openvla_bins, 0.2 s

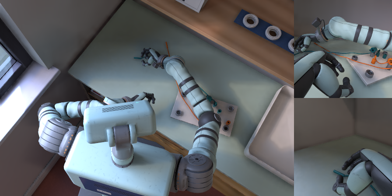R -26 -183 1447, -75 28 59, -10 -94 32, 8, tips 14 25 90, 14 54 92, 6 37 62. L 27 36 1326, 73 48 49, -37 88 -31, 8, tips 15 -25 90, 15 -54 92, 6 -36 62. Base. Camera 1342, 1 -33 -95

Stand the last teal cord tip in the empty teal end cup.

122 123 141 128 129 132 26 128 128 128 128 128 128 128 128 128 128 128 128 128 128 128 24 128 128 128 128 128 128 128 128 128 128 128 128
